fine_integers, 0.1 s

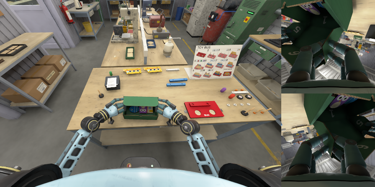R 445 -110 996, 79 53 -30, -48 85 23, 0, tips 18 -7 130, 19 9 131, -19 9 132, -19 -6 129. L 451 107 996, 75 -59 -29, 54 81 -23, 0, tips 18 7 130, 19 -9 132, -19 -9 131, -19 6 130. Base. Head 0 52. Camera 124 1 1496, 62 0 -78, 0 -100 0
44512,-11010,99578,-3301,18825,5703,0,1818,-705,13014,1857,898,13115,-1857,933,13176,-1857,-589,12938,45120,10655,99588,3982,18750,-6194,0,1839,743,13036,1857,-862,13160,-1857,-937,13148,-1857,626,12956,0,0,0,-21,9018

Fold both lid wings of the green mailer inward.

45010,-10900,99572,-3319,19086,6018,0,1828,154,12727,1857,-847,12166,-1857,-1054,12087,-1857,411,12538,45632,10560,99631,3966,19056,-6402,0,1855,-195,12714,1857,1010,12161,-1857,875,12191,-1857,-305,12589,15,9,2,-32,9018
